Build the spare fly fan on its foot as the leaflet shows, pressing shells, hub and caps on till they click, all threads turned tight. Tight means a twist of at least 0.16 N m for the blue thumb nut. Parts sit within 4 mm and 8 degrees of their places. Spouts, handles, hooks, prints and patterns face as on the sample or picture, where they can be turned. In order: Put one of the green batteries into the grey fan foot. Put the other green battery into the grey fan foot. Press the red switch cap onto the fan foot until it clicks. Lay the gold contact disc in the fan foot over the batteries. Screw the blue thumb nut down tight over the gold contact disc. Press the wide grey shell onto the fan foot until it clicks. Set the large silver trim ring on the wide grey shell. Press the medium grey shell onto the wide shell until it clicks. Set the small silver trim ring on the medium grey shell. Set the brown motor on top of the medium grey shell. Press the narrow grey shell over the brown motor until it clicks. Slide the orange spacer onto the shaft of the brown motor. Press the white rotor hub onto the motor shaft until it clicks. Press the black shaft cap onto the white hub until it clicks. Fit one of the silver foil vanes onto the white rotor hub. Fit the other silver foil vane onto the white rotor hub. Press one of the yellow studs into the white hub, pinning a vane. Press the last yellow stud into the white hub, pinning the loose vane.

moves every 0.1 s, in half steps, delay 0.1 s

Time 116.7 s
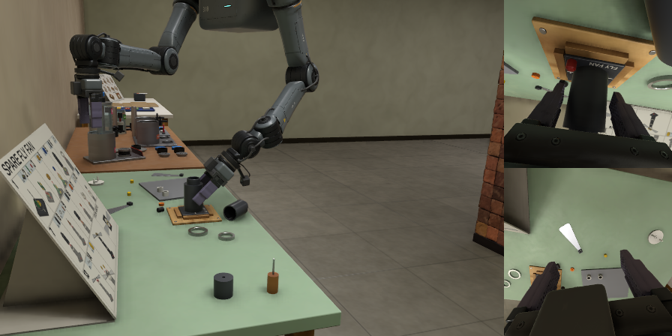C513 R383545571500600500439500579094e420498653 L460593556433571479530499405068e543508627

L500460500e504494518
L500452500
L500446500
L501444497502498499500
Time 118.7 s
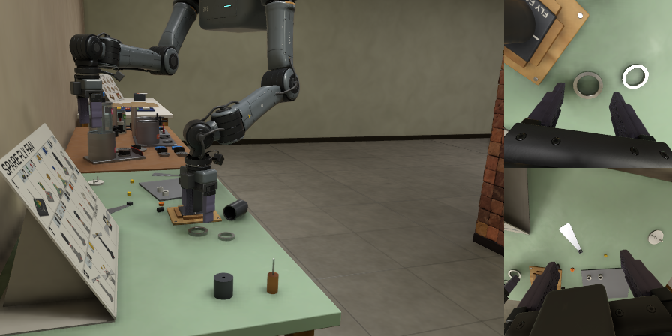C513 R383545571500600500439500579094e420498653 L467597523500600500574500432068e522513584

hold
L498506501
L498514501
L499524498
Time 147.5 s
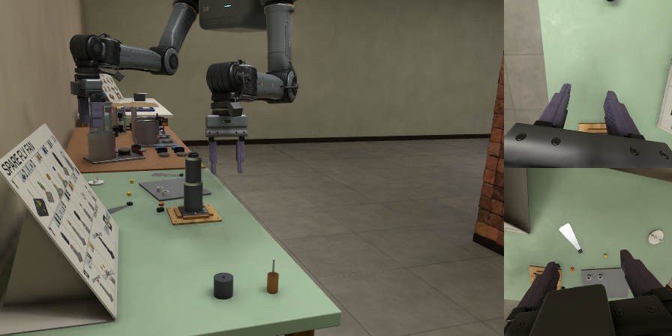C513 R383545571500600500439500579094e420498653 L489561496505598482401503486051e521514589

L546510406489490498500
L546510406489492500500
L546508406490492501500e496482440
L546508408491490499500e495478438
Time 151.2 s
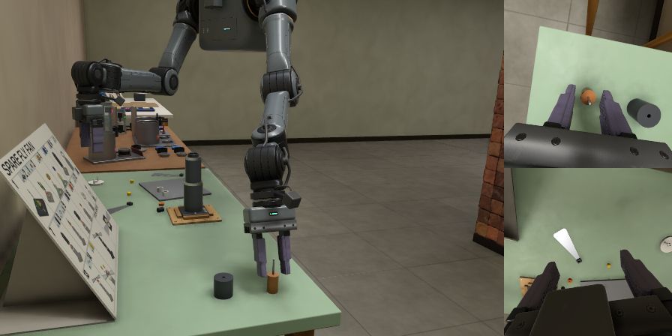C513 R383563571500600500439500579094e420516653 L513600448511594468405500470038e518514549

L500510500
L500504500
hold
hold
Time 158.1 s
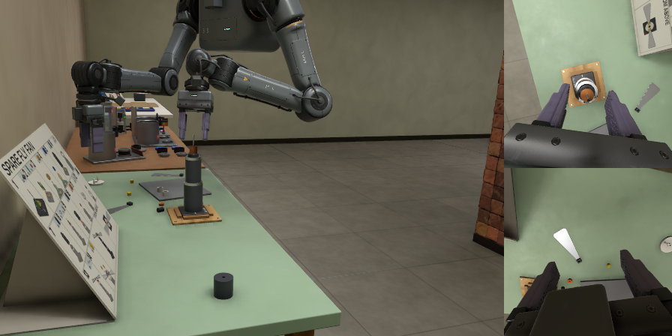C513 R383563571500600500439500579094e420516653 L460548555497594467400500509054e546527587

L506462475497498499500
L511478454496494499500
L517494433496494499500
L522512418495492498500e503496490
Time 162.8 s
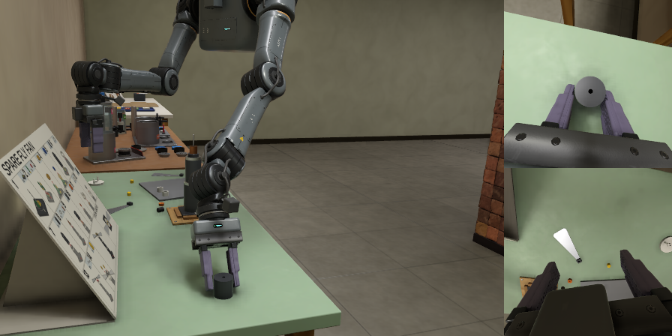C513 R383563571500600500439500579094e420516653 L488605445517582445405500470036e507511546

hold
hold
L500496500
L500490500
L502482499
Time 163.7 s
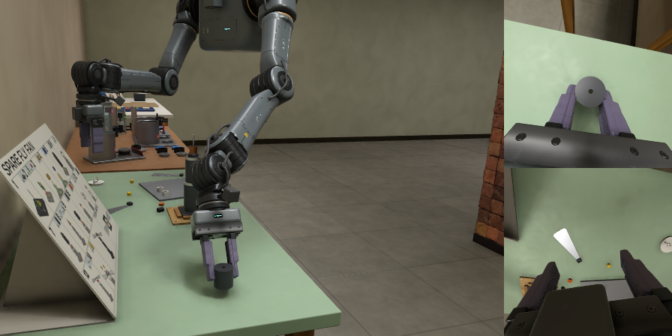C513 R383563571500600500439500579094e420516653 L488598445517582445405500470036e514514548

hold
hold
hold
R500496500 L500496500e495498504
R500486500e500486500 L500486500e495488504
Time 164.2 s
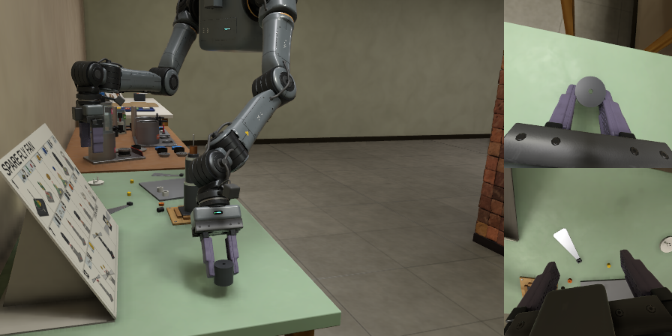C513 R383563571500600500439500579094e420516653 L488598445517582445405500470036e515514549

R500472500e500472500 L500472500e498474501
R500460500e500462500 L499460498e503462501
R500450500e500458500 L499450498e507460502
R500452500e499458498 L500450500e507462502
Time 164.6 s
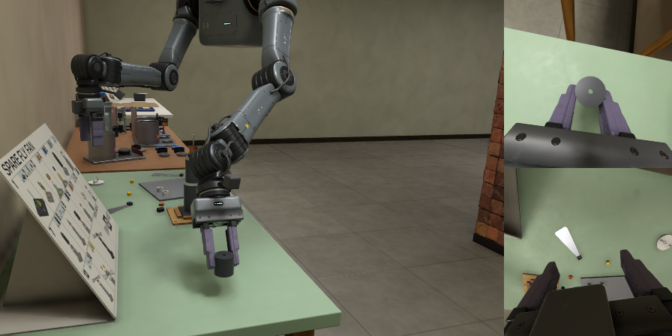C513 R383556571500600500439500579094e420508653 L488590445517582445405500470036e515507549

R500458500e500460500 L501458502e503462501
R500462500e500460500 L500462500e500460500
R500458500e500460500 L500460500e500460500
R499460498e500460500 L500458500e500460500
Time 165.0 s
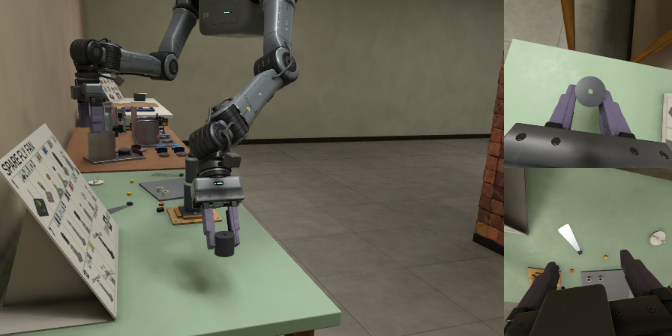C513 R383546571500600500439500579094e420499653 L488581445517582445405500470036e516498549

R499462498e500460500 L500460500e500460500
R500462500e500460500 L500462500e498460501
R500462500e500460500 L500462500e498460501
R500464500e500460500 L500464500e497458499
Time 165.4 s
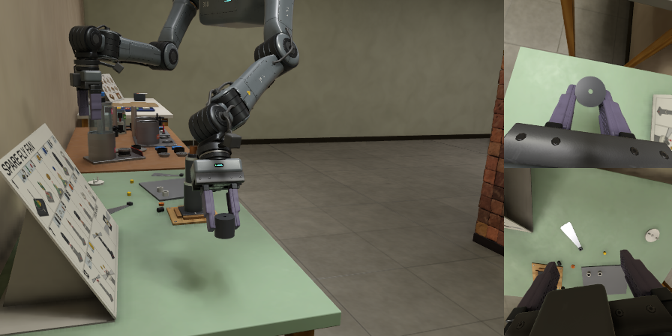C513 R383537571500600500439500579094e420490653 L488572445517582445405500470036e516489549

R500474500e501462502 L500474500e490458497
R500488500e501478502 L500488500e492474496
R501498502 L498498501e497494499
Le503502501
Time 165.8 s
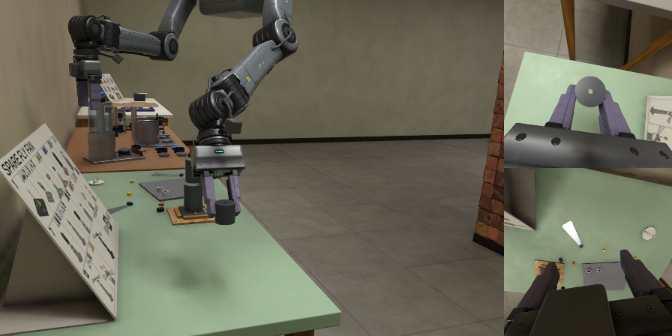C513 R383533571500600500439500579094e420485653 L488567445517582445405500470036e514483549

hold
hold
L497496510502504499500
L494494525502508499500
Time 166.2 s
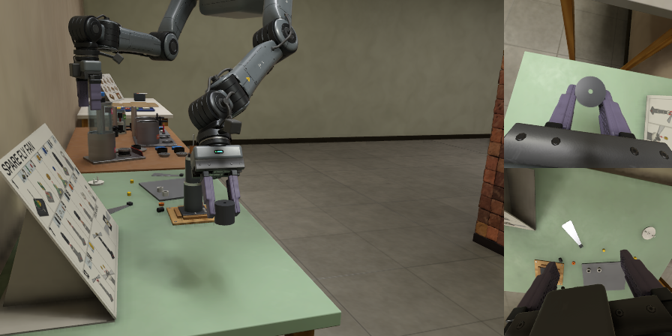C513 R383533571500600500439500579094e420486653 L488567445517582445405500470036e515484550

L489488546503514501500
L485484567504520501500
L480478583506526500500e567532564
L476474595506530500500e565528571
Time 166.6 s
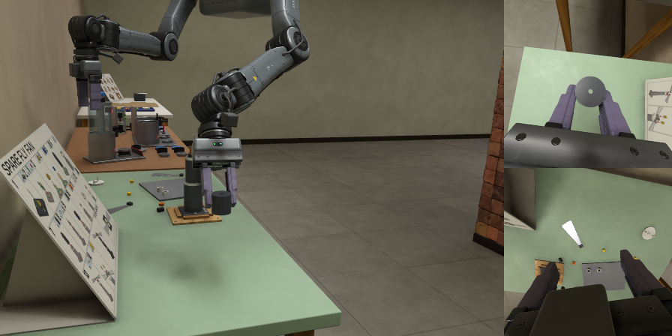C513 R383533571500600500439500579094e420485653 L485564457510583446402501482036e529491561

L474474600506530500500e562522569
L475474600506530500500e557516565
L475472600504532501500e551510563
L474472600503532501500e547506562
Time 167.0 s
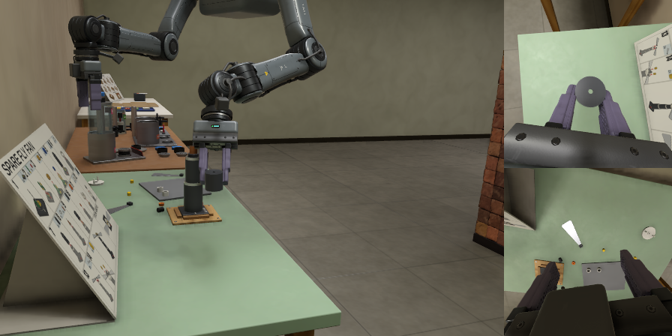C513 R383533571500600500439500579094e420485653 L480558479498586449400501505036e542494575

L474474602503532501500
L474474602503532501500
L474472600503532501500
L474474600501530502500e538492548
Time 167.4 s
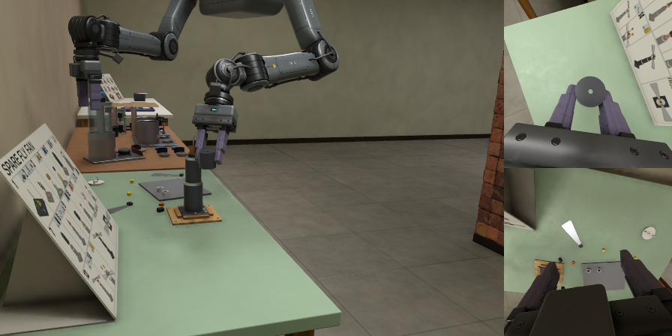C513 R383533571500600500439500579094e420485653 L475552501486586452404500529036e552494587

L474474600499530503500e540486543
L474474602499532503500
L474472600499532503500
L474474600497532503500e549470508
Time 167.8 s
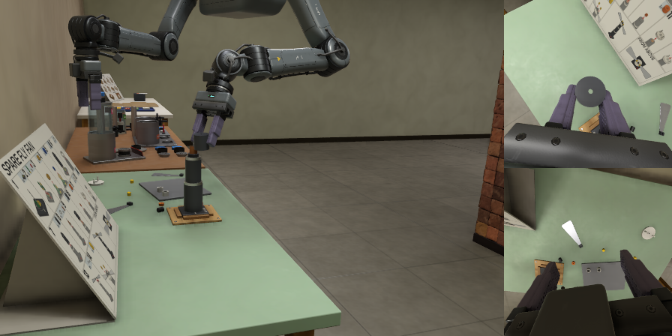C513 R383533571500600500439500579094e420485653 L469546524473586456414499551036e563489593

L474480602497532503500e548466498
L474486600495530504500e542466487
L477490591495526504500e531472485
L481496579495522504500e520482491
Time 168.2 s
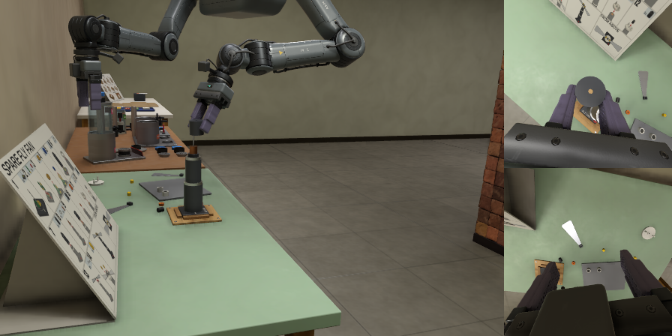C513 R383533571500600500439500579094e420485653 L463541546462584461428500569036e571482591

L487498555497516503500
L492500532498510501500
L495500515
hold
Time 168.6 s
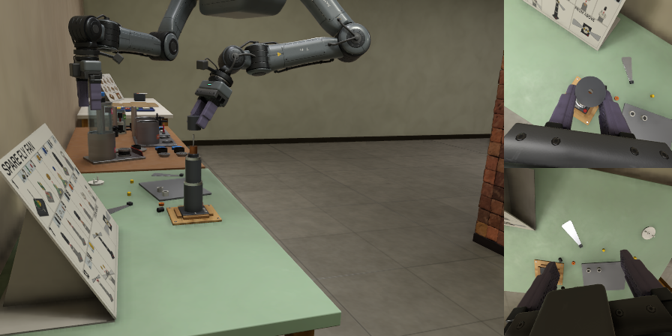C513 R383533571500600500439500579094e420485653 L461541556457582463436500577036e573481591

hold
hold
L500504500
L500508500
L499510498
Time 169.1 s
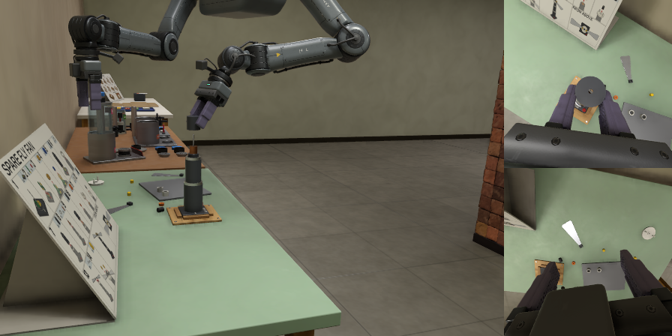C513 R383533571500600500439500579094e420485653 L461542557457582463436500576036e572481591

L499514498
L500520500
L501524502
L501530502
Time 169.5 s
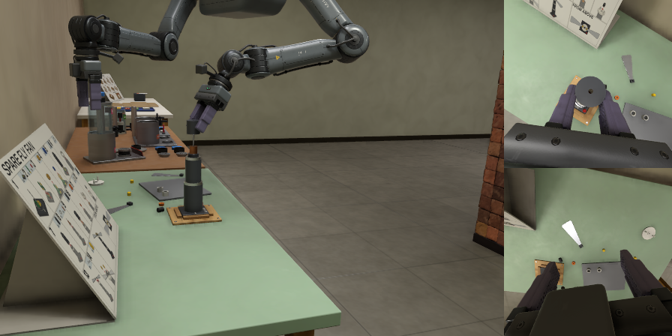C513 R383533571500600500439500579094e420485653 L461545556456582463436500576036e572482591

L500536500
L500534500e493508509
L500530500e494506508
L500526500e495504504
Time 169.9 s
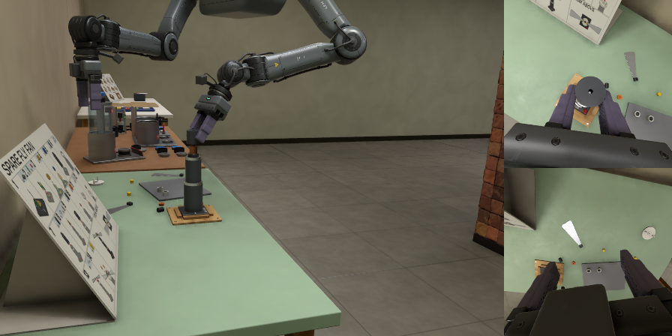C513 R383533571500600500439500579094e420485653 L461552557456582463436500576036e570483592

L500524500e495504504
L500524500e495506504
L501524502
L503522501
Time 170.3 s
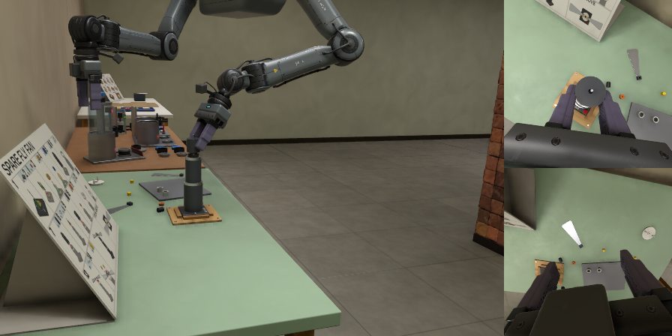C513 R383533571500600500439500579094e420485653 L461558557456582463436500576036e569485593

L503522501
L505522502501502497500
L508528504502502495500
L510534503
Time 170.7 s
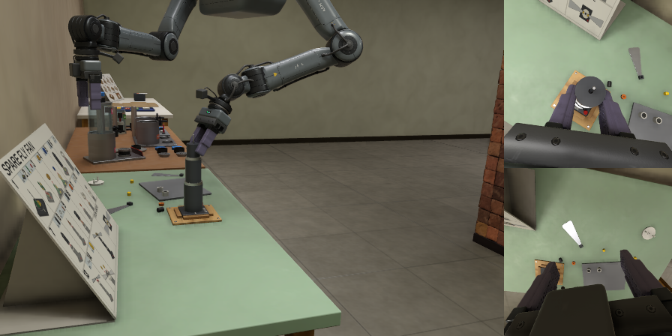C513 R383533571500600500439500579094e420485653 L461560557456582463436500577036e568485593

L510538505
L510538505504502492500
hold
hold
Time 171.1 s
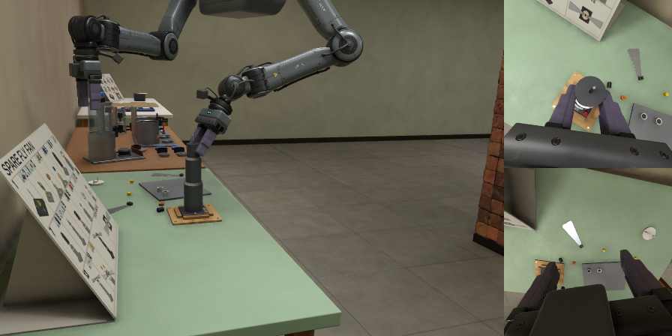C513 R383533571500600500439500579094e420485653 L461560557455581462436500577036e568485593

L506520504504502494500
L503504501503500497500
L500496500e497502503
L500492500
L501490502501500497500
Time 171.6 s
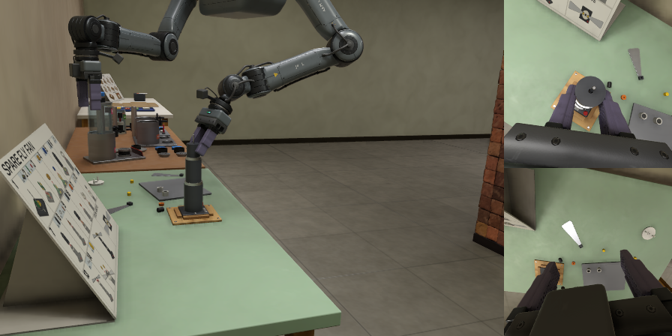C513 R383533571500600500439500579094e420486653 L461560556455582463436500577036e568485593

hold
hold
hold
L502502499
L502504499
